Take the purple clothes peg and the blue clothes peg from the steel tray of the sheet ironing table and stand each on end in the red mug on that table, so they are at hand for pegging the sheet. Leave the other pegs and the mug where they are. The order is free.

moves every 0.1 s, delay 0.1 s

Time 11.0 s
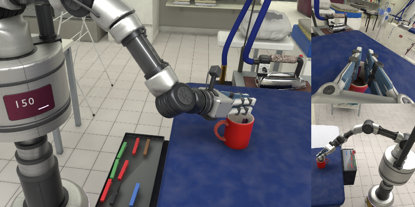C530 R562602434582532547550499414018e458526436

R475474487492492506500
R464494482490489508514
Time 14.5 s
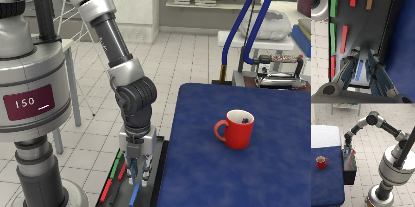C530 R489644402501600505597500477022e449515429

R500504500
hold
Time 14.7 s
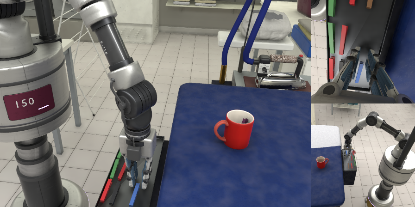C530 R489645402501600505597500477022e450515429

hold
R500502500500500500490
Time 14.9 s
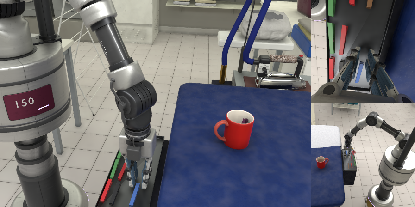C530 R489645402501600505597500477022e450515429

R500502500500500500490
R500502500500500500490
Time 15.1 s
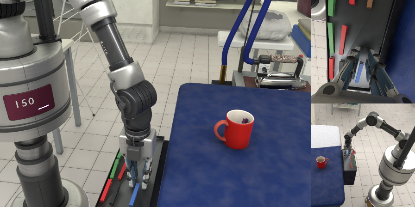C530 R489645402501600505597500477018e450515429

R500502500501500500482
hold
